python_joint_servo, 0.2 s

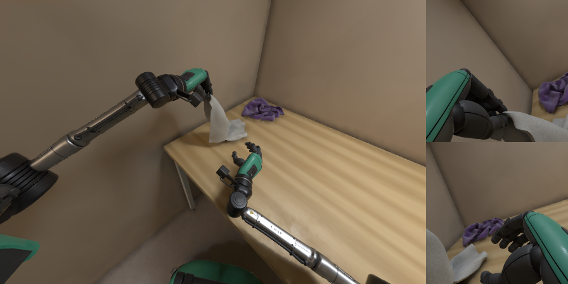R joints 24 22 -62 106 -62 -77 143, 523 -35 86, 89 31 -34, 44 -80 40, 44, tips 15 17 125, 21 76 126, 4 76 125, -13 77 121, -27 79 109. L joints 59 50 -47 114 32 -44 39, 614 106 265, 57 -25 -78, -71 33 -62, 0, tips 14 -38 125, 21 -53 126, 2 -50 127, -13 -47 122, -28 -49 109. Torso joints 245. Base. Head 9 38. Camera 139 13 500, 70 12 -70, 15 -99 -2
right.servo_j([0.422, 0.387, -1.076, 1.855, -1.074, -1.338, 2.495])
right.gripper.move(0.044)
right.move_thumb(0.015, 0.017, 0.125)
right.move_index(0.021, 0.076, 0.126)
right.move_middle(0.004, 0.076, 0.125)
right.move_ring(-0.013, 0.077, 0.121)
right.move_little(-0.027, 0.079, 0.109)
left.servo_j([1.029, 0.866, -0.821, 1.982, 0.553, -0.763, 0.676])
left.gripper.move(0.000)
left.move_thumb(0.014, -0.038, 0.125)
left.move_index(0.021, -0.053, 0.126)
left.move_middle(0.002, -0.050, 0.127)
left.move_ring(-0.013, -0.047, 0.122)
left.move_little(-0.028, -0.049, 0.109)
torso.move(0.245)
base.move(0.000, 0.000, 0.000)
head.move(0.150, 0.659)

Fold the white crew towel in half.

left.move_thumb(0.018, -0.063, 0.116)
left.move_index(0.019, -0.037, 0.120)
left.move_middle(0.004, -0.040, 0.122)
left.move_ring(-0.013, -0.048, 0.122)
